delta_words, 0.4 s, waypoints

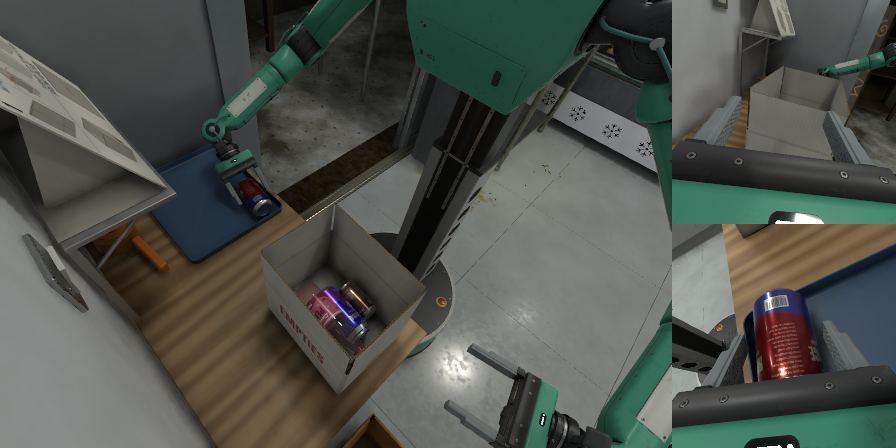R -182 815 718, 55 56 -62, -82 18 -55, 82. L 250 560 140, -84 0 55, 55 0 84, 90. Base. Camera 1667, 7 79 60, 100 -9 0

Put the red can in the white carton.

R right 4 down 16 away 2 tipaway 0 L away 1 tipaway 0 B500500500
